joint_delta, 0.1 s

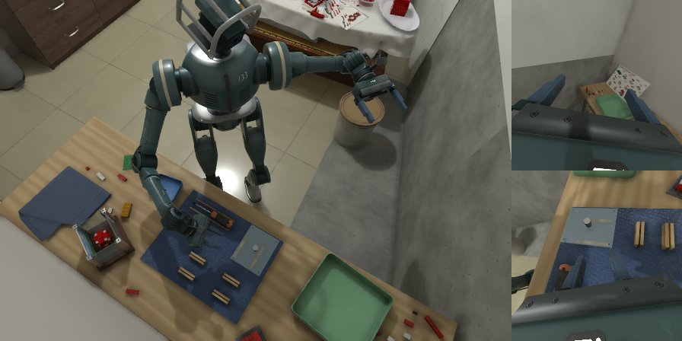R joints 40 29 -30 78 -106 71 -47, 584 -148 108, 30 65 -70, 91 -42 0, 42. L joints -14 77 57 128 56 -64 -143, 441 451 523, 98 16 -13, 16 -99 1, 110. Torso joints 410. Base. Camera 965 -102 1308, -47 12 -88, 23 97 1

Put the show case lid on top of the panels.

R541432482419486509453500 L500500500500501500499500 B500500500
